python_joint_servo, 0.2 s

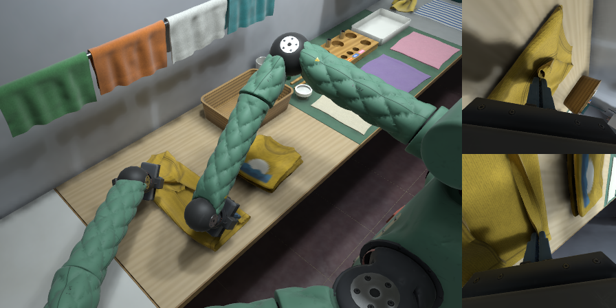R joints 101 -2 -120 107 -79 99 -78, 541 93 25, 2 -67 -75, 2 -75 67, 4. L joints 81 54 -96 106 87 -36 80, 819 173 32, 34 -58 -74, 39 -63 67, 3. Torso joints 611. Base. Camera 63 620 1027, 48 -51 -71, -71 -70 2
right.servo_j([1.770, -0.034, -2.091, 1.871, -1.372, 1.725, -1.364])
right.gripper.move(0.004)
left.servo_j([1.409, 0.938, -1.677, 1.842, 1.523, -0.637, 1.403])
left.gripper.move(0.003)
torso.move(0.611)
base.move(0.000, 0.000, 0.000)

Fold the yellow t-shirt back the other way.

right.servo_j([1.771, -0.032, -2.091, 1.874, -1.372, 1.726, -1.364])
right.gripper.move(0.000)
left.servo_j([1.409, 0.936, -1.677, 1.845, 1.517, -0.636, 1.411])
left.gripper.move(0.000)
